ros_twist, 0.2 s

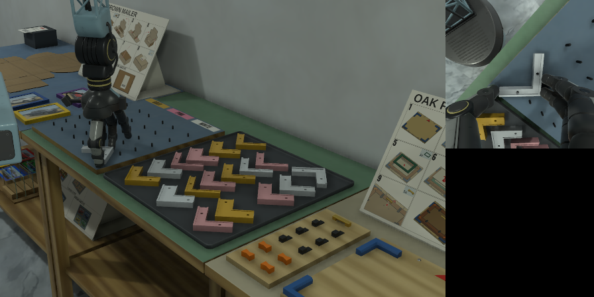R 407 287 40, 2 2 -100, 51 86 3, 81, tips 0 -53 176, 30 50 178, 0 51 178, -30 108 170. Base. Camera 117 -1204 693, 36 85 -40, 92 -39 1

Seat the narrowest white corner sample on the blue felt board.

twist: {linear: {x: -0.003, y: 0.004, z: -0.007}, angular: {x: 0.00, y: 0.00, z: 0.00}}
gripper: {position: 0.067}
thumb: {thumb_x: 0.000, thumb_y: -0.016, thumb_z: 0.000}
index: {index_x: 0.000, index_y: 0.010, index_z: 0.000}
middle: {middle_x: 0.000, middle_y: 0.018, middle_z: 0.001}
ring: {ring_x: 0.000, ring_y: 0.000, ring_z: 0.000}
cmd_vel: {linear: {x: 0.000, y: 0.000}, angular: {z: 0.00}}
